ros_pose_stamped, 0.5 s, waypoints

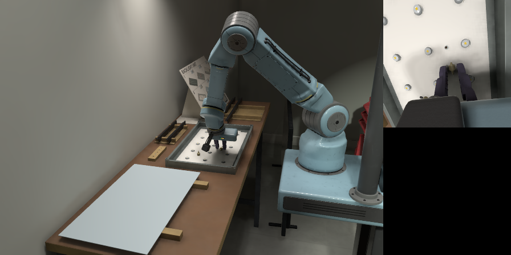R 436 -69 27, 0 -41 -91, -100 0 0, 18. Base. Camera 136 1161 583, 30 -89 -35, -95 -30 -3
pose: {position: {x: 0.4361, y: -0.0687, z: 0.0273}, orientation: {x: 0.693, y: -0.689, z: 0.150, w: 0.150}}
gripper: {position: 0.0178}
base: {forward: 0.0000, left: 0.0000, turn_left: 0.000}

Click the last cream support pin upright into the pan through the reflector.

pose: {position: {x: 0.4348, y: -0.0659, z: 0.0218}, orientation: {x: 0.678, y: -0.677, z: 0.203, w: 0.202}}
base: {forward: 0.0000, left: 0.0001, turn_left: 0.000}
